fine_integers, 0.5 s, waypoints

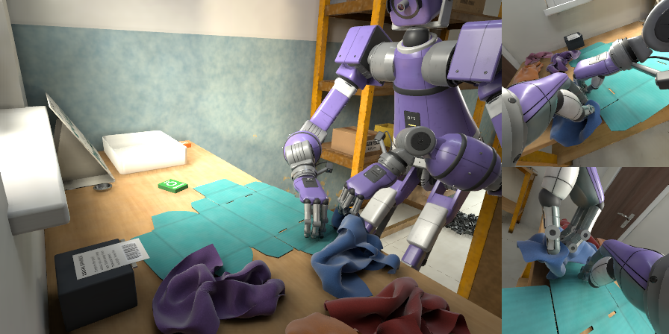R 522 90 756, 17 31 -94, 45 82 35, 0, tips 14 52 120, 23 49 125, 4 52 124, -13 51 122. L 438 102 800, 0 -32 -95, -100 1 0, 0, tips 25 -46 123, 21 -60 126, 7 -48 126, -13 -47 121. Base. Camera 1036 560 1155, -53 -78 -33, -83 55 2
52222,8965,75577,7536,29141,5260,0,1368,5195,12049,2260,4850,12473,381,5176,12427,-1253,5077,12181,43776,10246,79965,20353,-20602,3348,0,2495,-4583,12272,2056,-5982,12557,748,-4764,12576,-1251,-4737,12115,0,0,0

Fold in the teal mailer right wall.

52051,8330,73018,7575,29311,4614,0,1820,7084,10935,1915,3255,11732,480,4152,12021,-1253,5082,12179,42253,8251,79225,19267,-19723,4670,0,1902,-7082,10956,1990,-4137,11768,475,-3749,11984,-1123,-4342,11978,-14,2,0
